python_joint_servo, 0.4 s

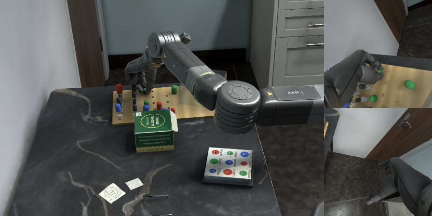R joints 152 39 -82 98 -89 97 -121, 565 -148 236, 0 0 -100, 100 0 0, 96, tips 15 -12 123, 21 106 124, 4 106 125, -13 107 122, -28 104 102. L joints 123 42 -88 75 83 -60 17, 754 231 26, 5 -2 -100, -95 31 -5, 5, tips 15 -35 125, 24 -55 126, 6 -56 126, -10 -40 66, -21 -39 60. Torso joints 41. Camera 63 1330 796, 42 -73 -55, -88 -47 -5
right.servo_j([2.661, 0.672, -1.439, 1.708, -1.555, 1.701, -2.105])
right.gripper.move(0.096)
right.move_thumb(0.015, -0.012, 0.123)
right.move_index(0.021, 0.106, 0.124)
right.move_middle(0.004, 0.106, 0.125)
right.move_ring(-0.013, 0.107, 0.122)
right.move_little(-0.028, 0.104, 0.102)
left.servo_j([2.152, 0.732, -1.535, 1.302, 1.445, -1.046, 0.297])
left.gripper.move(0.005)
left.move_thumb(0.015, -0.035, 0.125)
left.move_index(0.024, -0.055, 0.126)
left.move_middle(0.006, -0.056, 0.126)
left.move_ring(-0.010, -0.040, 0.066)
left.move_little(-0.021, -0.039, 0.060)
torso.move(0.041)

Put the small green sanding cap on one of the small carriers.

right.servo_j([2.659, 0.673, -1.439, 1.709, -1.555, 1.700, -2.105])
left.servo_j([2.172, 0.726, -1.551, 1.289, 1.465, -1.048, 0.289])
left.gripper.move(0.000)
left.move_thumb(0.016, -0.048, 0.120)
left.move_index(0.023, -0.050, 0.124)
left.move_middle(0.006, -0.053, 0.123)
left.move_ring(-0.010, -0.040, 0.063)
left.move_little(-0.020, -0.039, 0.057)
